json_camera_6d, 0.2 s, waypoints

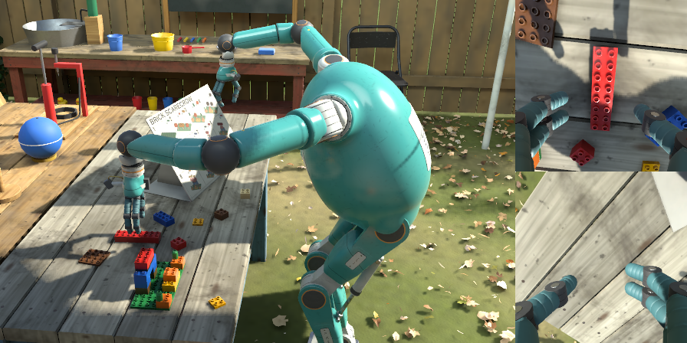R -124 -289 2323, -1 90 43, -76 27 -59, 54, tips 0 -36 146, 12 35 147, -12 35 146. L -341 140 1619, 0 92 40, 5 -40 92, 74, tips 0 46 146, 12 -45 147, -12 -45 147. Base. Camera 887, 0 -90 -43
{"right": {"position": [-0.124, -0.289, 2.323], "rotation": [0.648, 0.334, -0.684, -0.761, 0.268, -0.590], "gripper": 0.054, "thumb": [0.000, -0.036, 0.146], "index": [0.012, 0.035, 0.147], "middle": [-0.012, 0.035, 0.146]}, "left": {"position": [-0.341, 0.140, 1.619], "rotation": [-0.999, -0.022, 0.047, 0.052, -0.397, 0.917], "gripper": 0.074, "thumb": [0.000, 0.046, 0.146], "index": [0.012, -0.045, 0.147], "middle": [-0.012, -0.045, 0.147]}, "base": [0.000, 0.000, 0.000]}

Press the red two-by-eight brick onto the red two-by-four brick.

{"right": {"position": [-0.124, -0.289, 2.323], "rotation": [0.648, 0.335, -0.684, -0.761, 0.268, -0.591], "gripper": 0.053, "thumb": [0.000, -0.036, 0.146], "index": [0.012, 0.035, 0.147], "middle": [-0.012, 0.035, 0.146]}, "left": {"position": [-0.341, 0.154, 1.628], "rotation": [-0.998, -0.025, 0.050, 0.055, -0.398, 0.916], "gripper": 0.074, "thumb": [0.000, 0.046, 0.146], "index": [0.012, -0.045, 0.147], "middle": [-0.012, -0.045, 0.147]}, "base": [0.000, 0.000, 0.000]}
